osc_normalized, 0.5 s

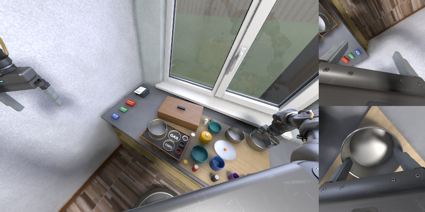R 312 -796 60, 0 0 -100, -99 -16 0, 102. L 469 331 521, 0 0 -100, 0 100 0, 110. Base. Camera 128 -17 780, 68 -15 -72, -22 -98 0

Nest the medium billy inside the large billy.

[0.007, 0.010, 0.180, 0.000, 0.000, 0.000, -0.93, 0.000, 0.000, 0.000, 0.000, 0.000, 0.000, -1.00, 0.000, 0.000, 0.000]
